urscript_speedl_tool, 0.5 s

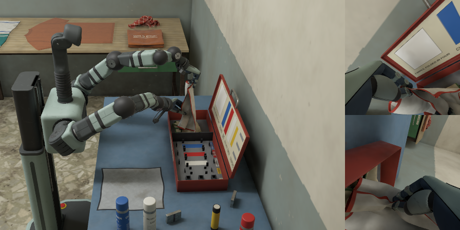R 85 1024 1727, 82 57 6, -5 -4 100, 0, tips 12 32 106, 20 41 105, 5 41 106, -10 36 101. L 126 882 1738, 4 100 1, -91 4 -42, 0, tips 9 -31 105, 19 -37 104, 3 -41 107, -11 -38 102. Base. Camera 1132, 1 52 86, 100 -3 0

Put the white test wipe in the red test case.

speedl(in_tool([-0.010, 0.003, 0.015, -0.01, -0.01, -0.02]), a=5) # right
rq_move(255) # right
set_thumb([0.000, 0.000, 0.000]) # right
set_index([0.000, 0.000, 0.000]) # right
set_middle([0.000, 0.000, 0.000]) # right
set_ring([0.000, 0.000, 0.000]) # right
speedl(in_tool([0.000, 0.000, 0.000, 0.00, 0.00, 0.00]), a=5) # left
rq_move(255) # left
set_thumb([0.000, 0.000, 0.000]) # left
set_index([0.000, 0.000, 0.000]) # left
set_middle([0.000, 0.000, 0.000]) # left
set_ring([0.000, 0.000, 0.000]) # left
set_base([0.000, 0.000, 0.000])
